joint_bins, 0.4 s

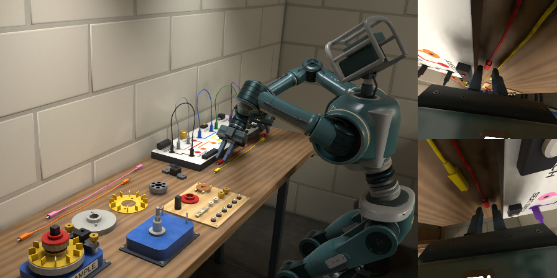R joints 111 23 -124 93 92 -100 -27, 479 -238 850, -2 -63 -78, 100 -2 0, 21. L joints 111 12 -125 90 93 -98 -19, 485 175 846, 8 66 -75, -99 1 -10, 21. Torso joints 264. Base. Camera -251 1676 1523, 44 -83 -34, -87 -49 6

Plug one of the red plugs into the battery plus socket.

123 127 127 126 125 131 130 48 122 128 127 127 124 132 130 48 128 128 128 128
